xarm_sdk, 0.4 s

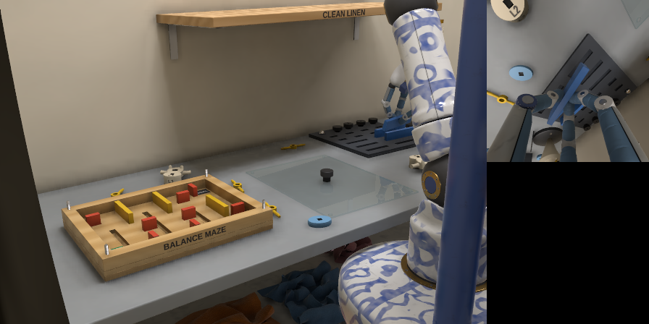R 484 -331 93, 25 0 -97, 96 10 25, 5, tips 0 -15 146, 7 5 144, -5 5 144. Base. Camera -449 739 433, 81 -50 -32, -54 -84 -3
arm.set_servo_cartesian([484.2, -330.9, 93.5, 165.7, 1.4, 95.5])
arm.set_gripper_position(28)
arm.move_thumb(0.0, -15.1, 146.1)
arm.move_index(7.0, 5.1, 143.7)
arm.move_middle(-5.1, 5.2, 144.4)
base.move(0.0, 0.0, 0.0)

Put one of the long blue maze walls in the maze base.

arm.set_servo_cartesian([464.5, -212.9, 98.0, 171.4, 2.2, 107.3])
arm.set_gripper_position(0)
arm.move_thumb(0.0, 2.8, 136.3)
arm.move_index(-2.0, -6.9, 135.7)
arm.move_middle(3.9, -9.8, 135.4)
